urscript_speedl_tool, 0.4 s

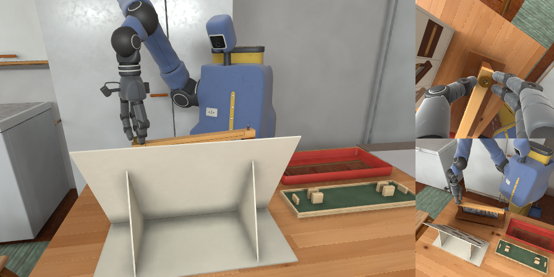R -219 242 734, 0 100 2, -56 -1 83, 31, tips 0 -27 177, 15 26 178, -15 26 178. Base. Camera 1283, -1 33 94, 100 2 0

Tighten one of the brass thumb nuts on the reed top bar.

speedl(in_tool([-0.004, 0.001, -0.001, 0.00, 0.02, -1.93]), a=5)
rq_move(203)
set_thumb([0.000, 0.000, 0.000])
set_index([0.000, 0.000, 0.000])
set_middle([0.000, 0.000, 0.000])
set_base([0.000, 0.000, 0.000])
